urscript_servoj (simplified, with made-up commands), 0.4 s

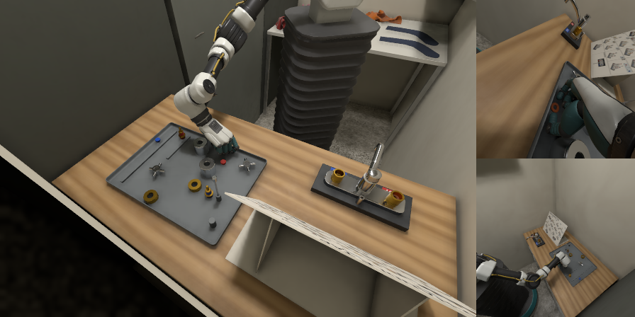R joints 16 45 64 79 -77 -77, 415 -486 3, -1 0 -100, 59 81 0, 19, tips 17 23 106, 17 70 108, 7 43 74, -10 41 66, -22 40 59. Torso joints 448. Base. Camera 958 -465 589, -65 3 -76, 10 99 -4
servoj([0.2738, 0.7889, 1.1235, 1.3751, -1.3418, -1.3401])
rq_move(206)
set_thumb([0.017, 0.023, 0.106])
set_index([0.017, 0.070, 0.108])
set_middle([0.007, 0.043, 0.074])
set_ring([-0.010, 0.041, 0.066])
set_little([-0.022, 0.040, 0.059])
set_torso([0.448])
set_base([0.000, 0.000, 0.0000])

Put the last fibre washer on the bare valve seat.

servoj([0.2782, 0.7845, 1.1150, 1.3700, -1.3398, -1.3472])
rq_move(218)
set_thumb([0.017, 0.028, 0.106])
set_index([0.017, 0.065, 0.108])
set_middle([0.007, 0.043, 0.073])
set_ring([-0.010, 0.041, 0.065])
set_little([-0.021, 0.040, 0.058])
set_base([0.000, 0.000, 0.0006])
